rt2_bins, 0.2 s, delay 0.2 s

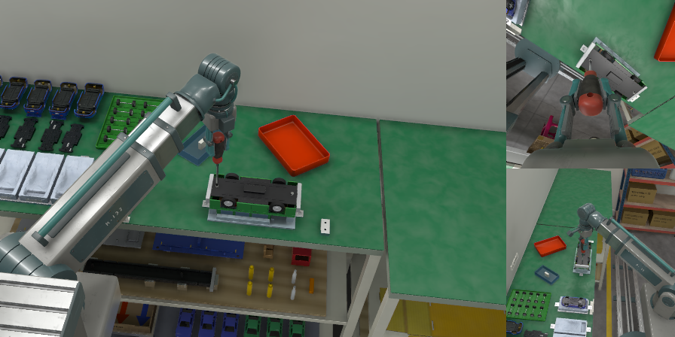R 495 -298 228, 0 0 -100, 63 -77 0, 28. Base. Camera -562 -425 1337, 67 2 -74, 9 -99 5

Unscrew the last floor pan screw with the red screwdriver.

0 127 129 128 128 129 218 193 128 128 128
